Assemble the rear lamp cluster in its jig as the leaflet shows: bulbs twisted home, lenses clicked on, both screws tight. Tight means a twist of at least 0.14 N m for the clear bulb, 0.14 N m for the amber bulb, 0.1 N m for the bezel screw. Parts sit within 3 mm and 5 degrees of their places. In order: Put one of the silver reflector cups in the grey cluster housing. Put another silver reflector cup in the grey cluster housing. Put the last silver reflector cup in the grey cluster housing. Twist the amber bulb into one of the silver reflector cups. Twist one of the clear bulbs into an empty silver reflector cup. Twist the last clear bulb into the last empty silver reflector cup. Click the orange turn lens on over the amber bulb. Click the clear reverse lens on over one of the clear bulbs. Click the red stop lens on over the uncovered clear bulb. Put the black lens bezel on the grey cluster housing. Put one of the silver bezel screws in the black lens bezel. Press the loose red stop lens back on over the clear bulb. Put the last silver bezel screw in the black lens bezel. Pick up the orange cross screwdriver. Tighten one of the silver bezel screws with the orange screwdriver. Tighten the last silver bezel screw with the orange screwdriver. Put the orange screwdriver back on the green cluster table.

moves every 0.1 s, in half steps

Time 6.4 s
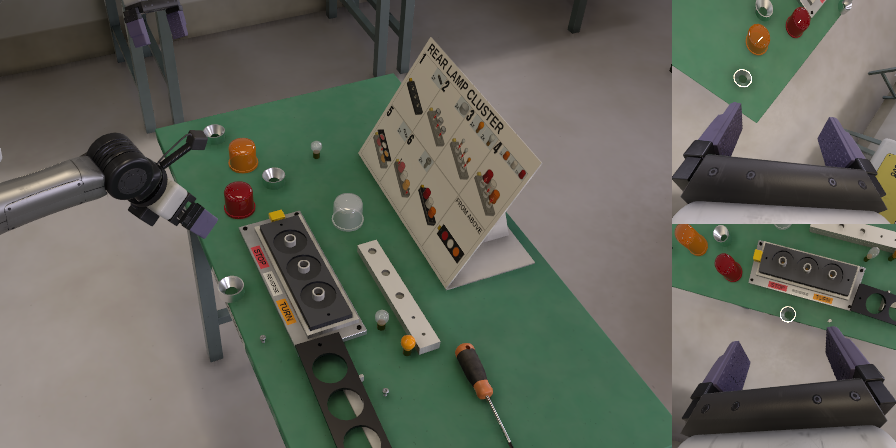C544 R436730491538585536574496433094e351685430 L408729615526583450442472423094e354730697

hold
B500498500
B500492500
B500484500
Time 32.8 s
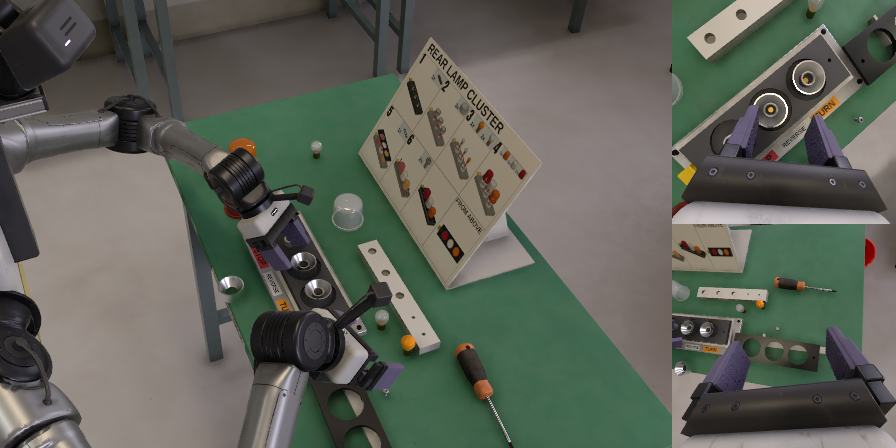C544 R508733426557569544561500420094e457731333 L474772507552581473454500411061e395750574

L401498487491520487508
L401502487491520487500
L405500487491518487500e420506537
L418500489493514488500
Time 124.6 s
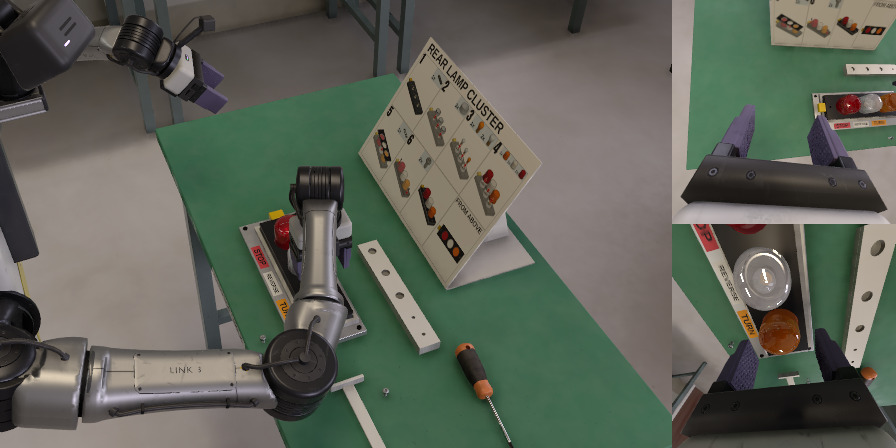C544 R491766493500600500594500535070e482732413 L441732574571569513519500402066e336726598

R552500407500504500500
R552500407500506500491
R551500405
R551500405500504500491
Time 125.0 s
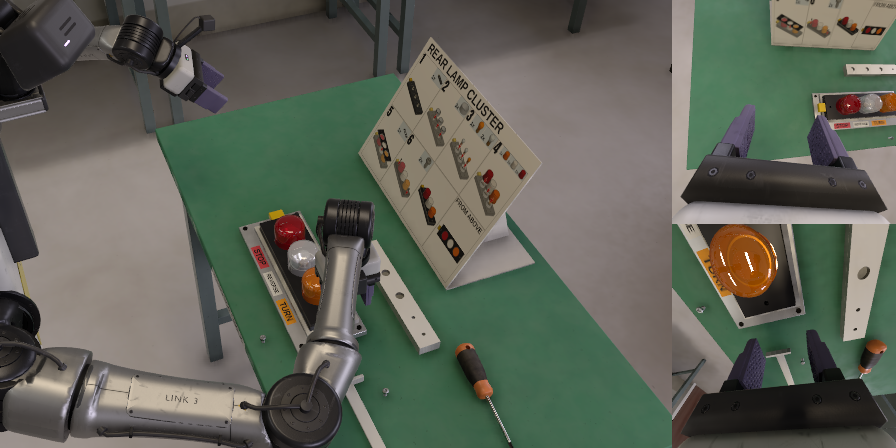C544 R502766473500600500595500532052e484732394 L441732574571569513519500402066e336726598

R552500407500506500500
R552502407498506501491
R551512410498504501500
R547526416500504500500
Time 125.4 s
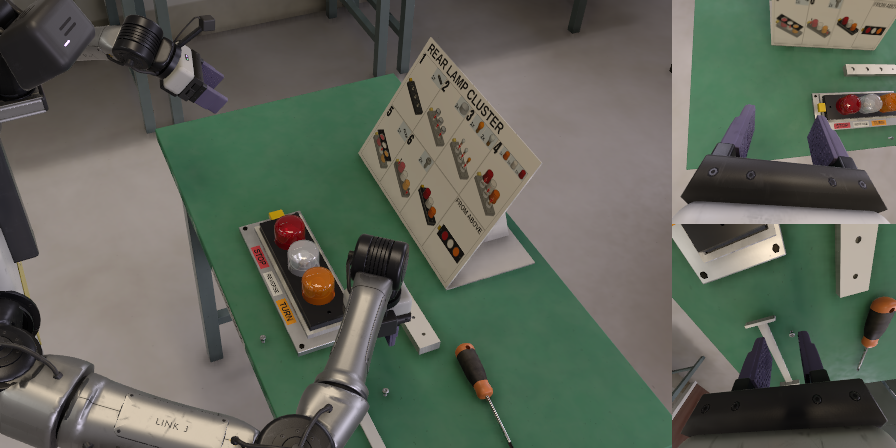C544 R513767453500600500596500529035e482730379 L441732574571569513519500402066e336726598

R532540443
R514548475500502500500
R503542497
R501526502
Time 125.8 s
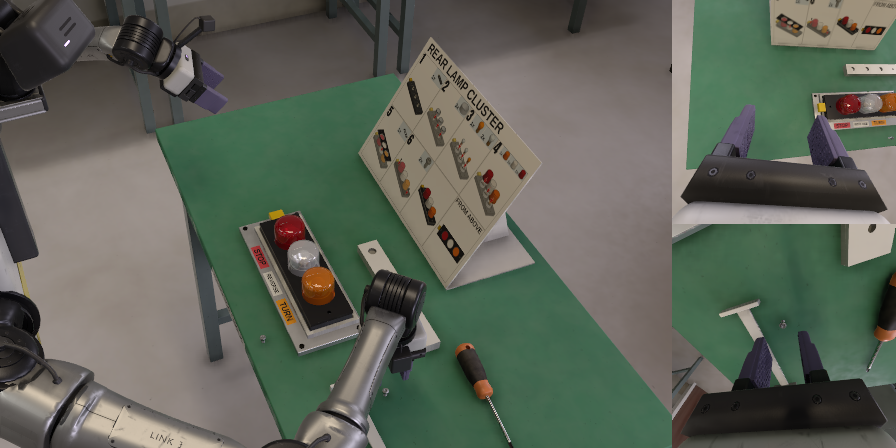C544 R517776446500600500596500527035e480733373 L441732574571569513519500402066e336726598

R500514500
R500510500
R500506500
R500504500
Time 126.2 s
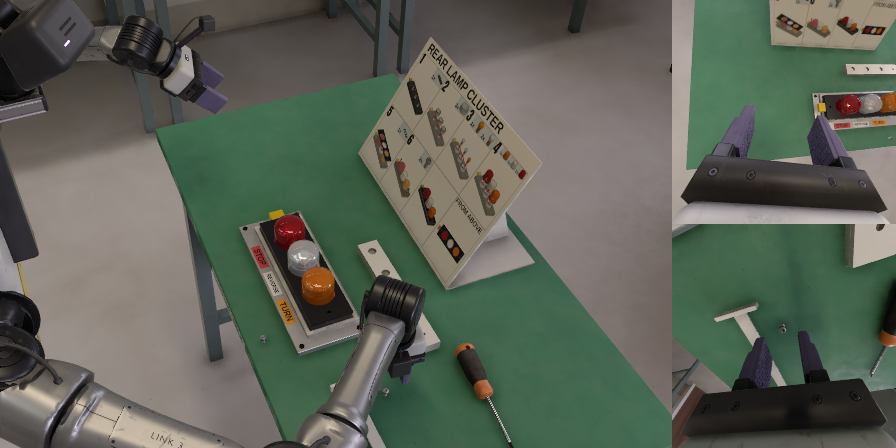C544 R518778446500600500596500527035e479735374 L441732574571569513519500402066e336726598

R500502500
hold
hold
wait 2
R500510500500500500493
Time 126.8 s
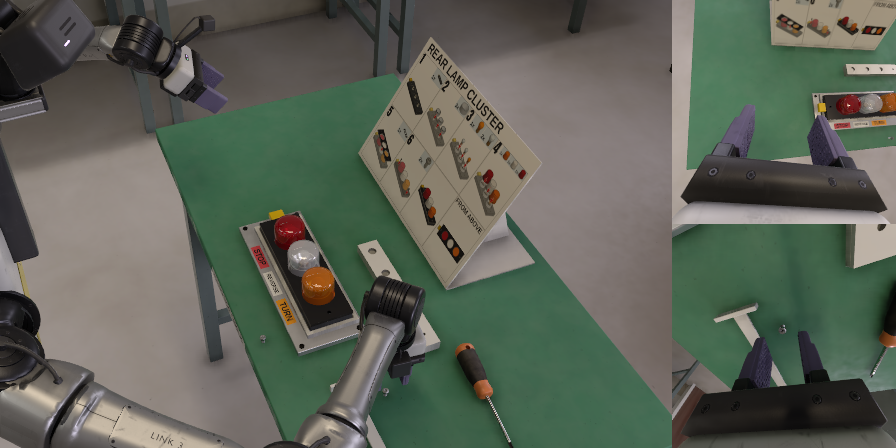C544 R518779446500600500596500527035e479735374 L441732574571569513519500402066e336726598

R498522501500500500487
R497534499
R498538501
R498532501
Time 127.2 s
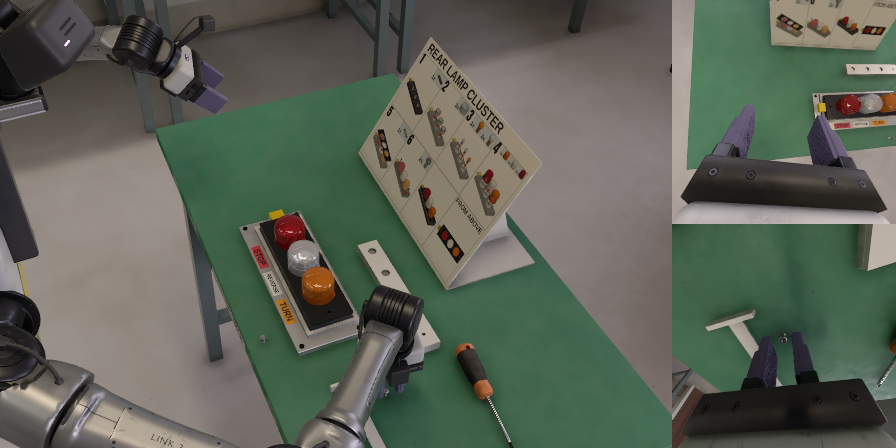C544 R517785445500600500596500527022e479737374 L441732574571569513519500402066e336726598

R500520500
R502512499
R500508500500502500500
R500506500
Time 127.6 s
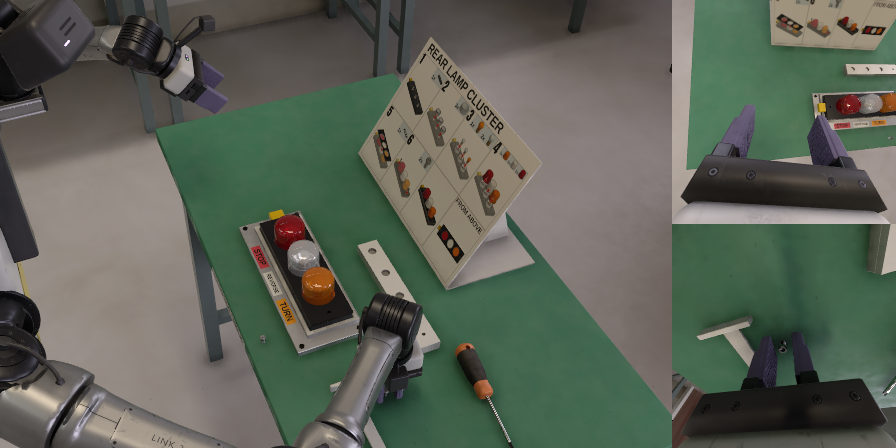C544 R517788446500600500596500527022e478739374 L441732574571569513519500402066e336726598

hold
hold
R500500500500500500484
hold
hold
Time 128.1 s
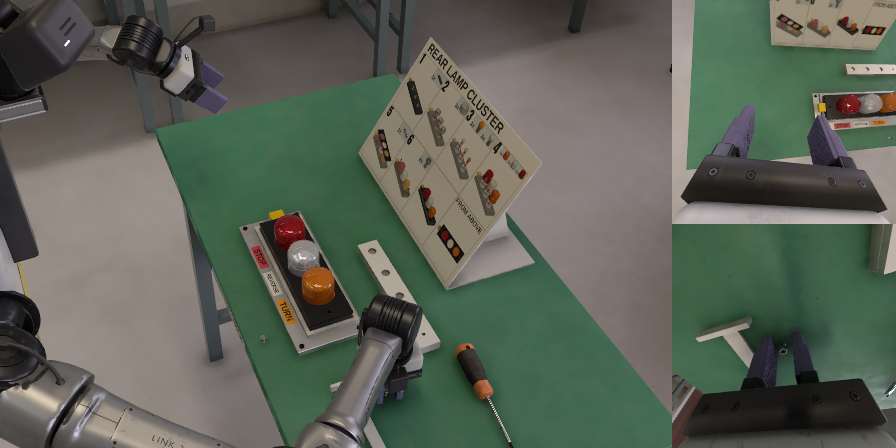C544 R517788446500600500596500527018e478739374 L441732574571569513519500402066e336726598

hold
hold
hold
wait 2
R500476500
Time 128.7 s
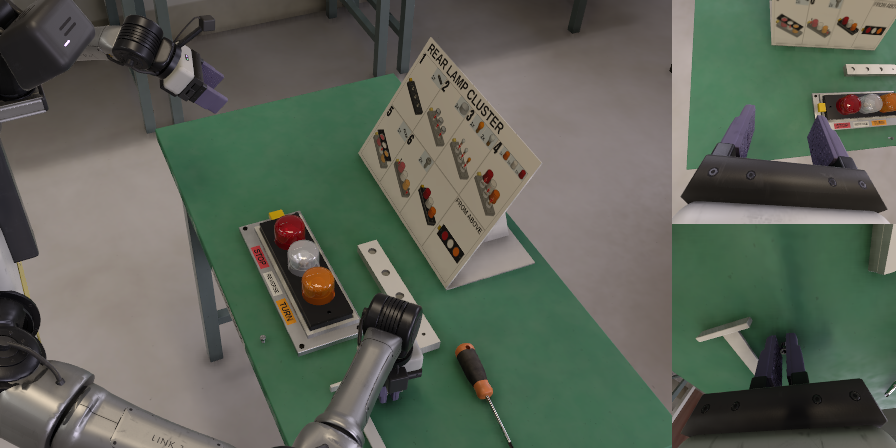C544 R517789446500600500596500527009e478739374 L441732574571569513519500402066e336726598

R500450500
R499422503
R494408513
R479416540500498500500
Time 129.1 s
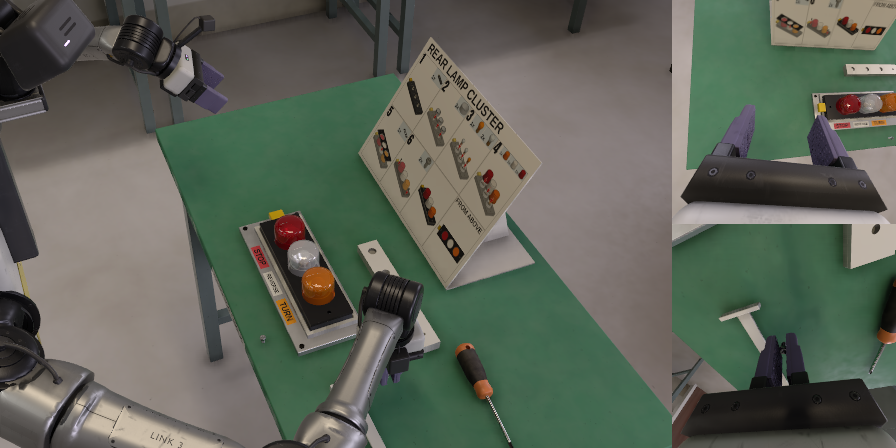C544 R517774446500600500596500526009e480733374 L441732574571569513519500402066e336726598

R464436567500496500500
R455464588500496500500
R451484596500496500500
R449498597500496500500
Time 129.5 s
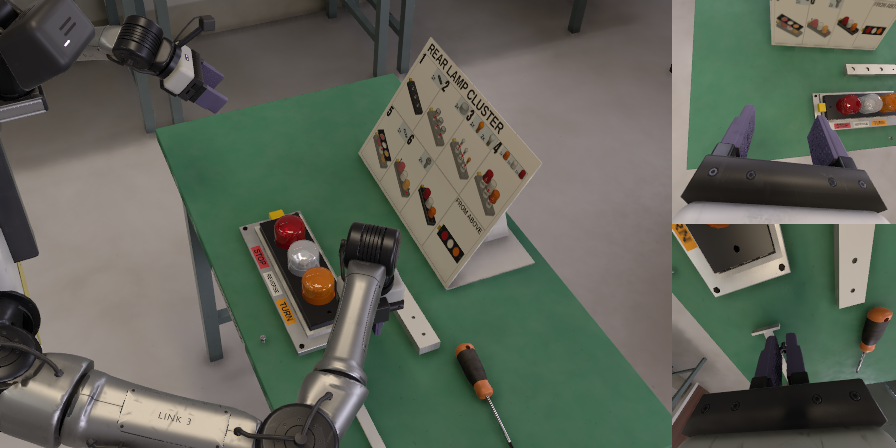C544 R508765463501600500596500529009e483730386 L441732574571569514519500402066e336726598

R449500597500496500500
R450500599500496500500
R452500598500496500500
R450500599500496500500
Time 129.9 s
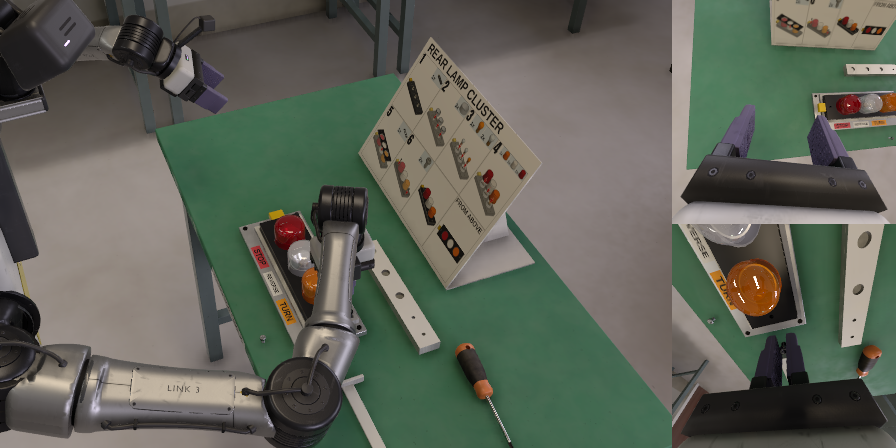C544 R497765484500600500595500532009e484731405 L441732574571569514519500402066e336726598

R449500597500496500500
R449500597502496499500
R451500596502496499500
R449500597500496500500
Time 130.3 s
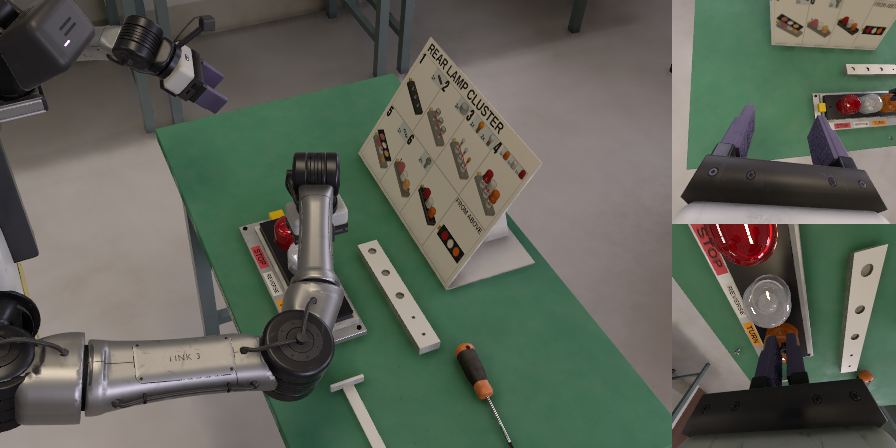C544 R487765504500600500594500534009e480730424 L441732574571569514519500402066e336726598

R449498597500494500500
R450500599
R451504596502496499500
R451514596502496499500
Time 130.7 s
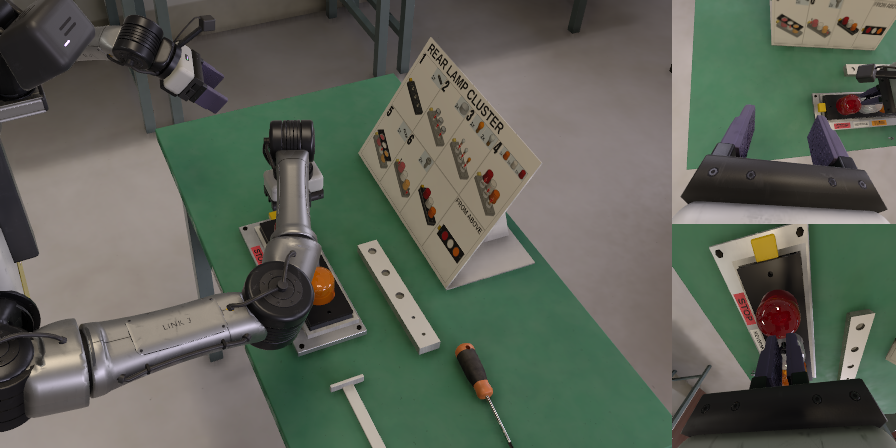C544 R476765525500600500593500537009e472728444 L441732574571569514519500402066e336726598

R456524587502496499500
R470540556
R488548524e476528522
R500542504
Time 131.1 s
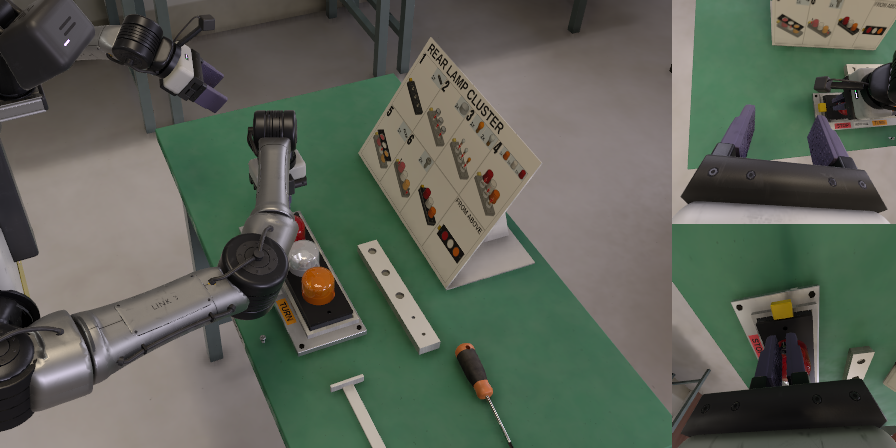C544 R469772538500600500592500539009e463730456 L441732575571569514519500402066e336726598

R500528500
R502516499
R500510500
R502506499
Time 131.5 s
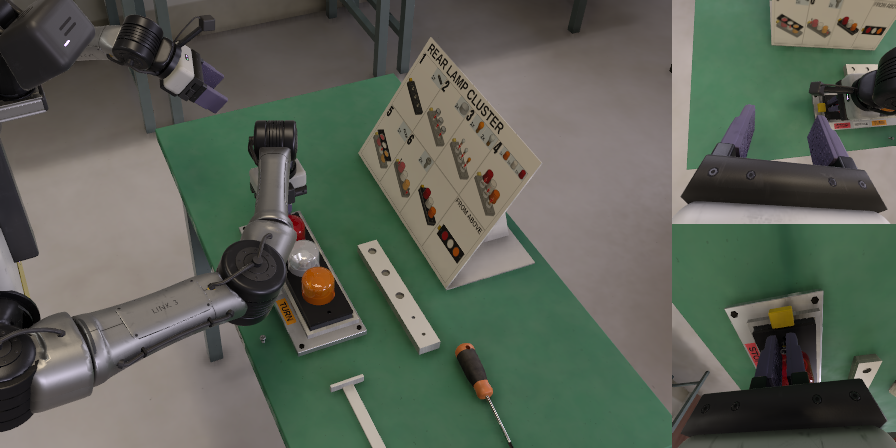C544 R470777538500600500592499539009e463733456 L441732575571569513519500402066e336726598

R500504500
R500502500
R500502500
hold
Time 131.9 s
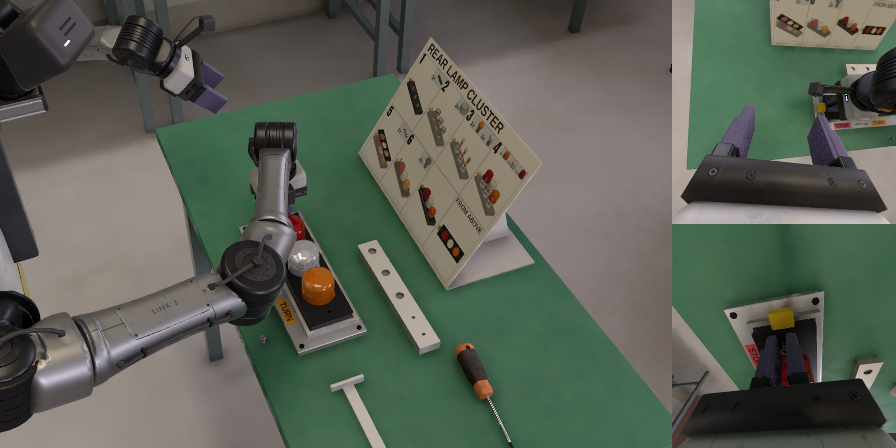C544 R470777538500600500592499539009e463733456 L441732574571569513519500402066e336726598

hold
hold
R500502500
R500506500
R500510500498500501500
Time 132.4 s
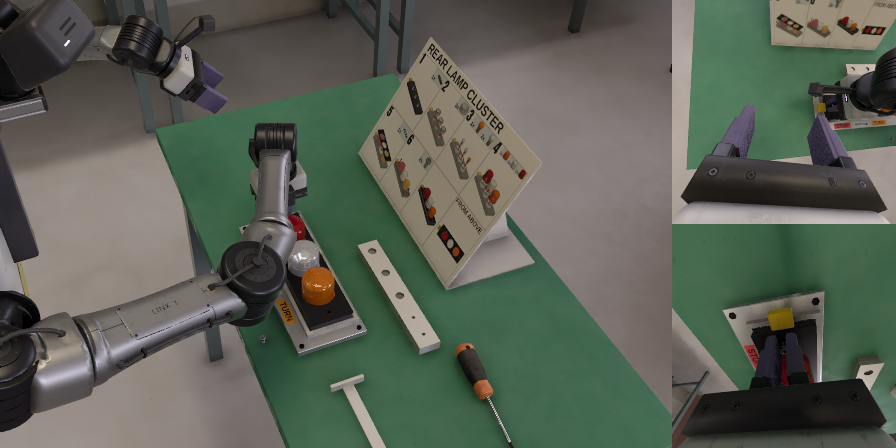C544 R470778538500600500592500539009e463733456 L441732574571569513519500402066e336726598

R501510502
R501510502
R500510500
R500508500
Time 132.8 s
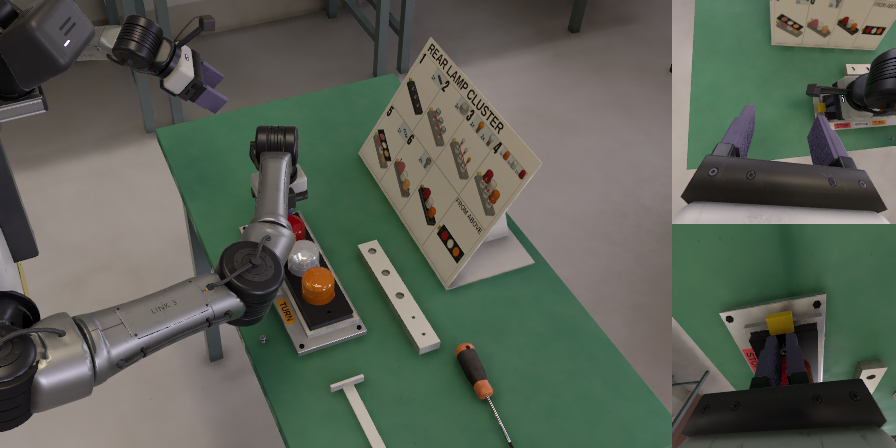C544 R470780538500600499592500539009e462734457 L441732574571569513519500402066e336726598

R500504500
hold
hold
R498500501500500500515
R498500501500500500506
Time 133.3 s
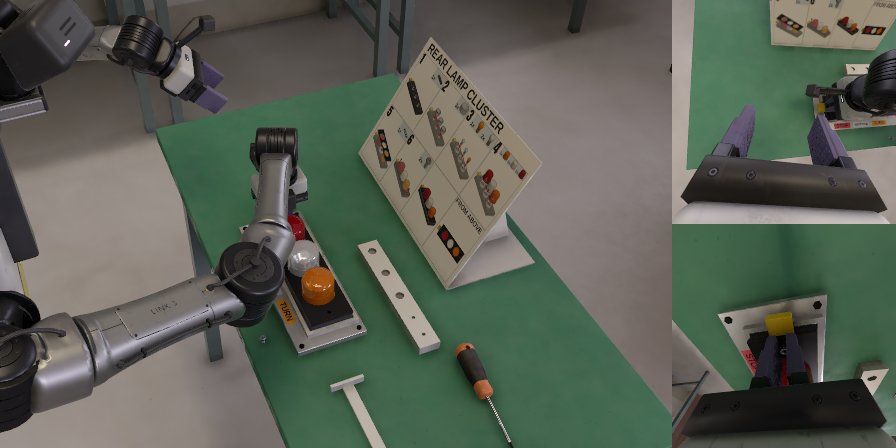C544 R470781538500600499592500539010e462734457 L441732574571569513519500402066e336726598

hold
R500500500
hold
hold
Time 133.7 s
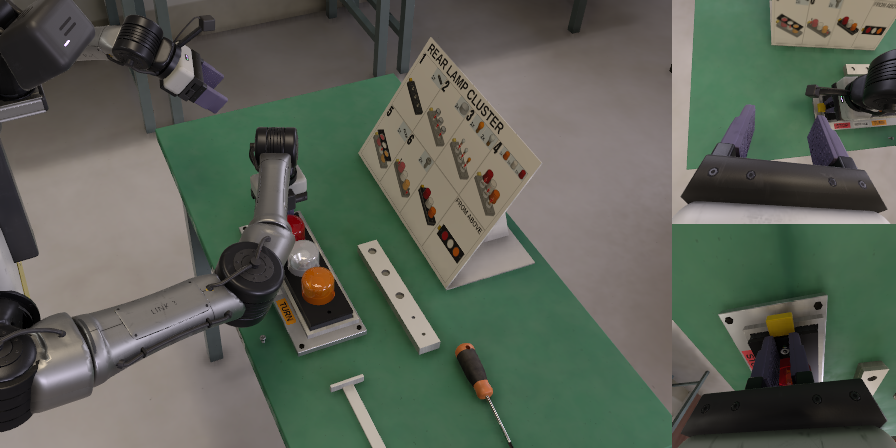C544 R470781538500600499592500539016e462734457 L441732574571569513519500402066e336726598

R500478500
R499456496
R500434483500498500500
R501428463500494500504
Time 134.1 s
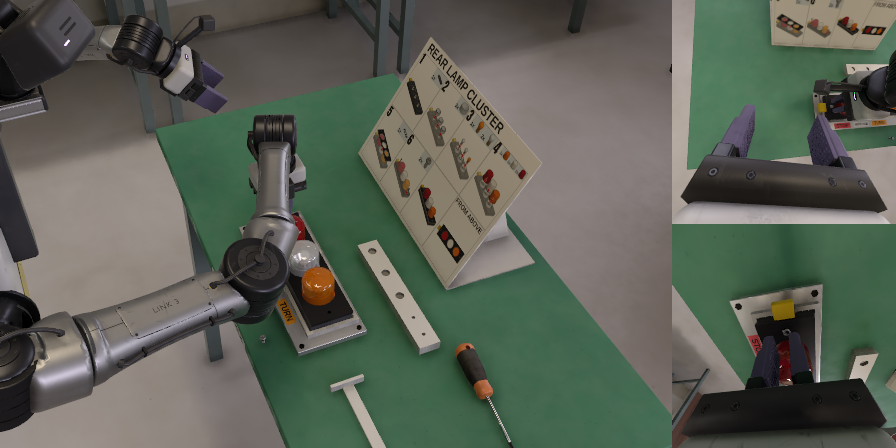C544 R469771536500600500592500540016e464731455 L441732575571569514519500402066e336726598

R499442436500492500500
R496468412500488500507
R495488399498486501500
R495496397498486501509e547498400
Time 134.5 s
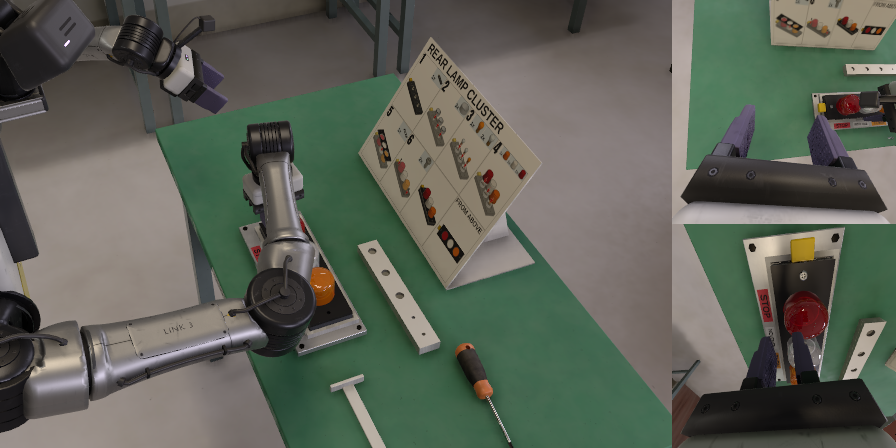C544 R469764518501600500588499548026e474730440 L441732574571569513519500402066e336726598

R495500397499488503500e542494402
R495502397499488503500
R495502397498486501500
R495502397498486501505
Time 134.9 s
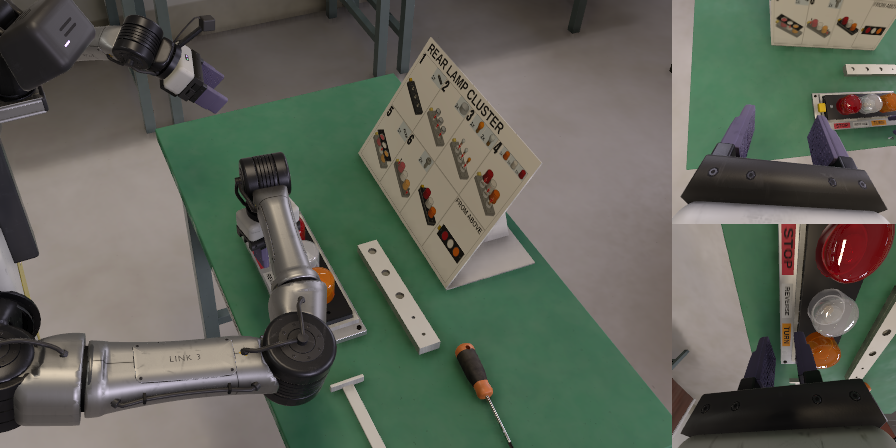C544 R468764496501600500583499556030e482729419 L441732574571569513519500402066e336726598

R495504397499486503500
R495508397499486503503
R495524403500488500500
R494540417500490500500
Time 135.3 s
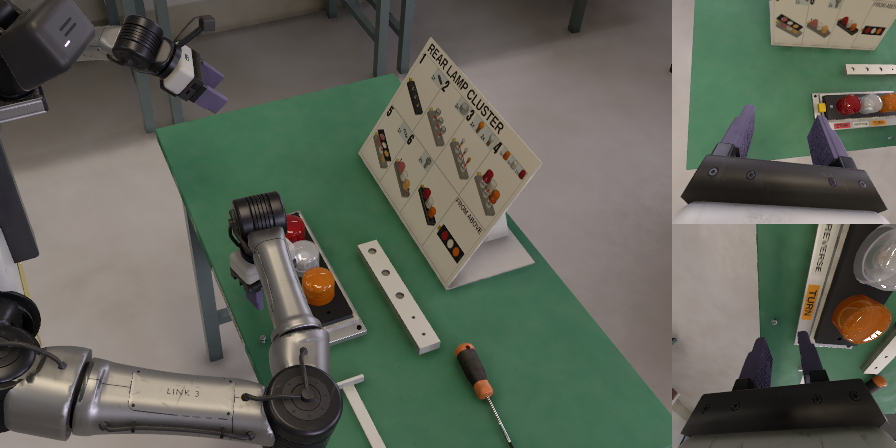C544 R467767476501600501577499563034e484731399 L441732574571569513519500402066e336726598

R495552448
R498552479498496501500
R499540498
R501524502
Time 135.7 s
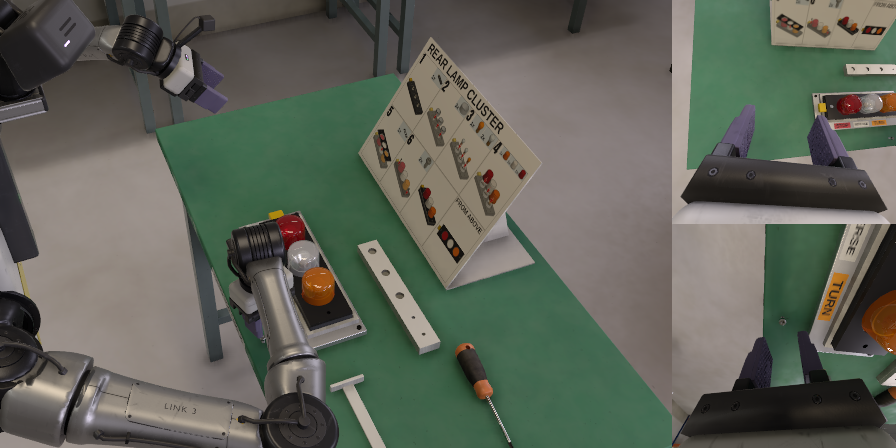C544 R466776471501600500575500566034e482736391 L441732575571569513519500402066e336726598

R500514500
R500510500
R500506500
R501504502
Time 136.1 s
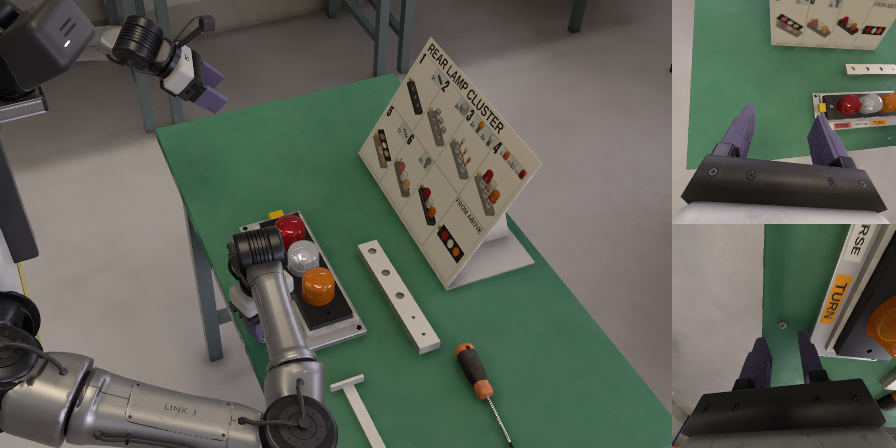C544 R466778471500600500576500566034e482737391 L441732574571569513519500402066e336726598

hold
R500502500
hold
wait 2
L512510482500510500500
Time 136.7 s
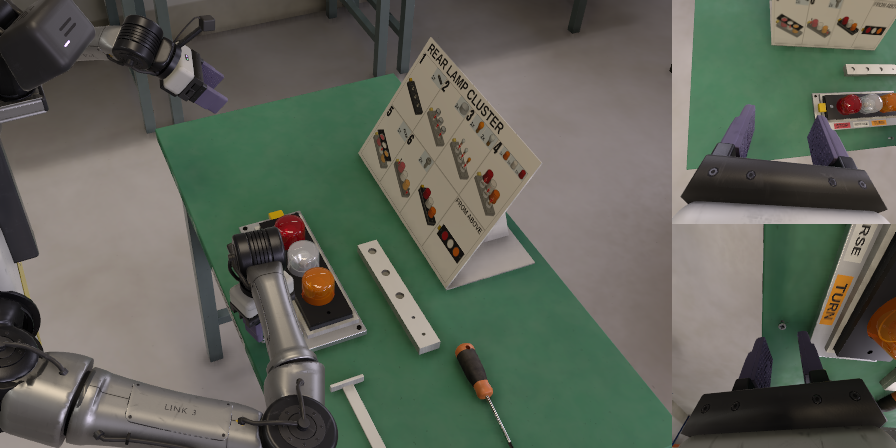C544 R466779471500600500576500566034e482738391 L441732574571569513519500402066e336726598

L527524464500522500504
L542538443499534498500
L551546427499544498507
L556550418499550498500
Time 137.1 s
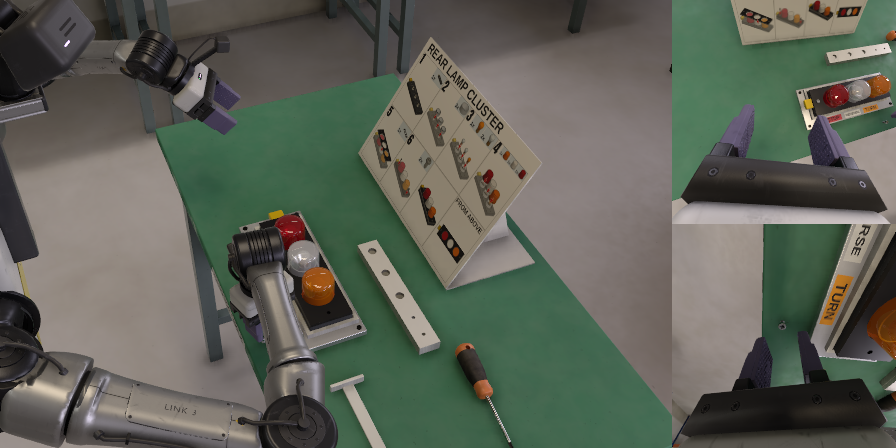C544 R466779471500600500576500566034e482738391 L449739563572569497496499400072e344732597

L556552418501552497503
L555552421500552496500
L555550419499552496503e567536479
L555550419499552498500
